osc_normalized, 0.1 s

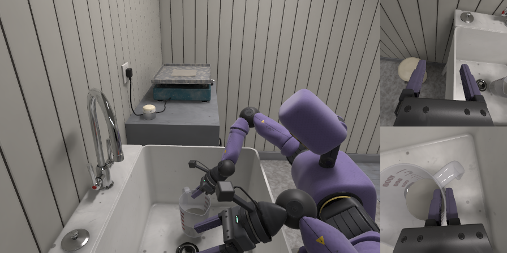R 451 -192 181, 65 -5 -76, -7 -100 1, 7. L 419 261 462, 87 0 -50, 0 -100 0, 55. Camera 417 586 853, 6 -90 -43, -100 -6 -1

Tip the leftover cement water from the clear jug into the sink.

[0.018, 0.001, 0.052, -0.074, -0.036, 0.072, 1.00, 0.003, 0.000, -0.001, 0.000, 0.000, 0.000, -0.61]
